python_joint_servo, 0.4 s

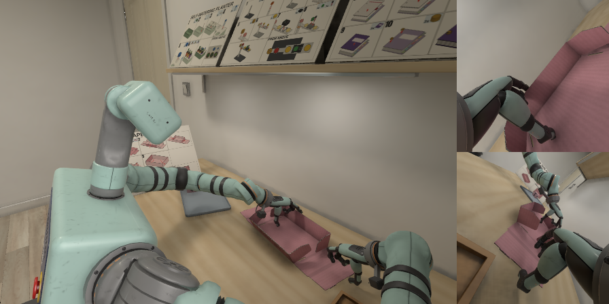R joints 68 59 -39 72 142 -88 -44, 609 -227 787, 1 20 -98, 7 98 20, 32, tips 13 8 97, 13 68 92, 5 36 62. L joints 78 39 -59 93 39 -66 79, 677 25 789, 36 -12 -93, -88 30 -38, 58, tips 14 8 102, 13 -89 103, 5 -36 63. Torso joints 112. Base. Camera 74 -505 1314, 51 79 -32, 84 -55 -2
right.servo_j([1.180, 1.028, -0.681, 1.254, 2.481, -1.539, -0.767])
right.gripper.move(0.032)
right.move_thumb(0.013, 0.008, 0.097)
right.move_index(0.013, 0.068, 0.092)
right.move_middle(0.005, 0.036, 0.062)
left.servo_j([1.358, 0.689, -1.029, 1.630, 0.675, -1.154, 1.381])
left.gripper.move(0.058)
left.move_thumb(0.014, 0.008, 0.102)
left.move_index(0.013, -0.089, 0.103)
left.move_middle(0.005, -0.036, 0.063)
torso.move(0.112)
base.move(0.000, 0.000, 0.000)

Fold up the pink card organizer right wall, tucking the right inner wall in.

right.servo_j([1.167, 1.002, -0.683, 1.238, 2.454, -1.520, -0.788])
right.gripper.move(0.031)
right.move_thumb(0.013, 0.009, 0.091)
right.move_index(0.013, 0.070, 0.092)
left.servo_j([1.332, 0.674, -1.034, 1.613, 0.595, -1.118, 1.399])
left.gripper.move(0.056)
left.move_thumb(0.017, 0.006, 0.102)
torso.move(0.111)
